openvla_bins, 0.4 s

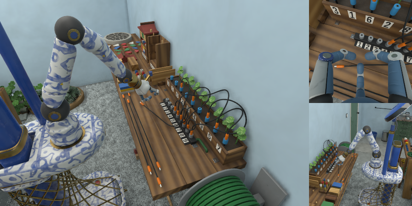R -8 -50 1106, 56 34 76, 23 82 -53, 25, tips 0 -20 133, 17 10 133, -18 10 133. Base. Camera 750, -3 -79 -61

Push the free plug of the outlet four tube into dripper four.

100 114 145 132 125 212 44 128 128 128 128 128 128 128 128 128 128 128 128
